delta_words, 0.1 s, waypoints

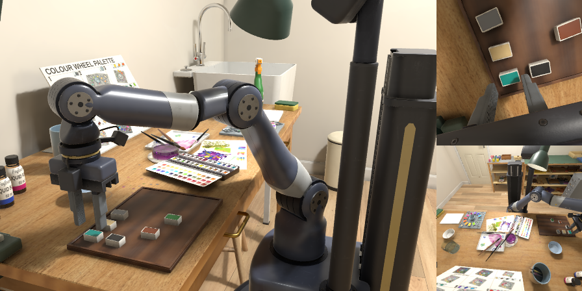R -238 353 627, 1 100 1, 94 0 -35, 37. Base. Camera 402, 0 32 95, 100 1 0

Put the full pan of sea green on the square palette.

R right 1 down 16 away 2 tipaway 0 B500500500
